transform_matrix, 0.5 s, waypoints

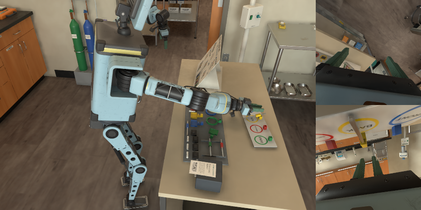R 751 -272 90, 96 -17 -20, 17 99 -2, 22. L 336 401 246, 8 22 -97, -6 97 21, 110. Base. Camera -44 -1281 992, 16 78 -60, 98 -20 -1
right matrix: -0.200 0.170 0.965 0.751 0.016 0.985 -0.170 -0.272 -0.980 -0.019 -0.200 0.090; gripper: 0.022
left matrix: -0.995 -0.058 0.081 0.336 -0.039 0.975 0.219 0.401 -0.092 0.215 -0.972 0.246; gripper: 0.110
base: 0.000 0.000 0.000

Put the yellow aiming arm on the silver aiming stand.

right matrix: -0.204 0.170 0.964 0.752 0.015 0.985 -0.171 -0.272 -0.979 -0.020 -0.204 0.097
left matrix: -0.995 -0.058 0.081 0.336 -0.040 0.975 0.219 0.401 -0.091 0.215 -0.972 0.245
